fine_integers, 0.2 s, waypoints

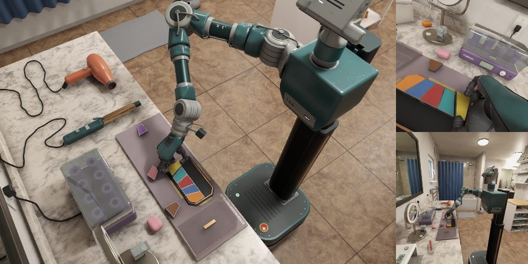R 489 -131 28, -1 30 -95, 100 1 0, 27, tips 17 18 107, 16 77 108, 7 45 62, -10 42 56, -22 41 51. Base. Camera 743 355 1047, -33 -46 -82, -82 57 1
48922,-13108,2769,-20447,-20681,-3105,2737,1659,1824,10747,1598,7666,10792,655,4457,6244,-992,4239,5612,-2161,4129,5125,0,0,0

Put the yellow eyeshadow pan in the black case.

48855,-12926,2380,-20448,-20684,-3108,1212,1690,3281,10258,1805,6158,10216,655,4448,6292,-1002,4259,5576,-2096,4093,5115,1,-10,0
